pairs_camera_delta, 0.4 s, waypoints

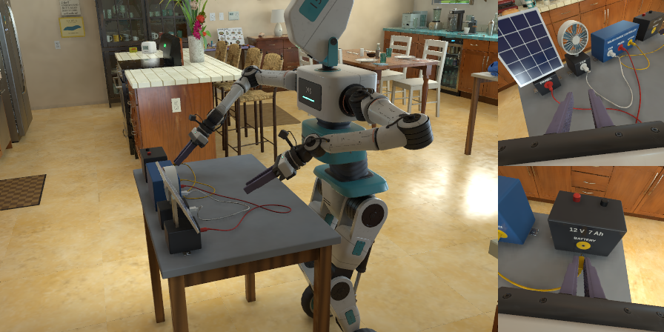R -317 -19 2094, -65 76 4, -31 -32 90, 12. L 1 69 1551, -79 51 33, 17 -34 93, 33. Base. Camera 736, -3 -94 -34

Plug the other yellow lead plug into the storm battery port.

R: position x=-7 y=-1 z=-2 grip=-11 | L: position x=+0 y=+0 z=+0 | base forward=+0 left=+0 turn_left=+0.0
